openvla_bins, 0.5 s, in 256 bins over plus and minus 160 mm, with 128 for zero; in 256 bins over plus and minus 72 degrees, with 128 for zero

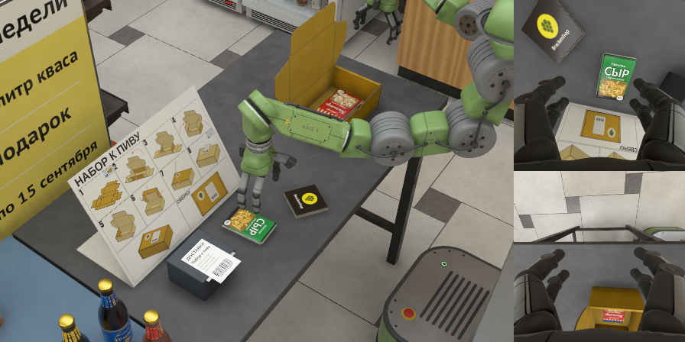R 373 -441 2122, -7 68 73, 80 47 -36, 101, tips 18 -59 147, 18 59 147, -18 58 147, -18 -58 147. L 7 47 1662, 1 71 70, -40 65 -65, 100, tips 18 58 147, 18 -58 147, -18 -57 147, -18 58 147. Base. Camera 1298, 0 -71 -70

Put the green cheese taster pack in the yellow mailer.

128 128 128 128 128 128 205 128 128 128 128 128 128 128 128 128 128 128 128 111 146 113 127 135 135 202 128 128 128 128 128 128 128 128 128 128 128 128 128 128 128
